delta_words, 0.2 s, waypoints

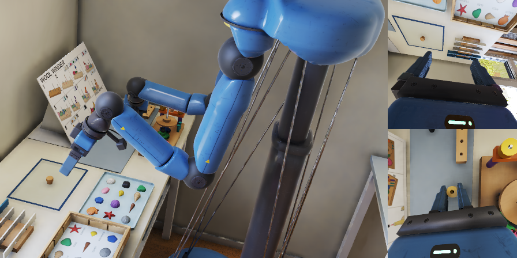R -92 1010 1792, 2 85 53, 100 0 -3, 26. L -223 824 1154, -42 90 9, -20 0 -98, 94. Base. Camera 1071, 8 50 86, 99 -15 0

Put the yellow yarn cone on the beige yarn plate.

R right 9 up 32 near 3 ccw 1 close 25 L right 0 B500500500
